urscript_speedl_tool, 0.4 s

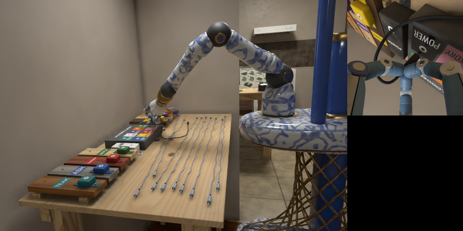R -135 303 1268, -41 65 65, -62 32 -71, 1, tips 0 -9 133, 6 3 130, -8 6 134. Base. Camera 395, -1 23 97, 100 6 0

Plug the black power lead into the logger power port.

speedl(in_tool([0.007, 0.010, 0.023, 0.00, 0.00, 0.00]), a=5)
rq_move(255)
set_thumb([0.000, 0.000, 0.000])
set_index([0.000, 0.000, 0.000])
set_middle([0.000, 0.000, 0.000])
set_base([0.000, 0.000, 0.000])
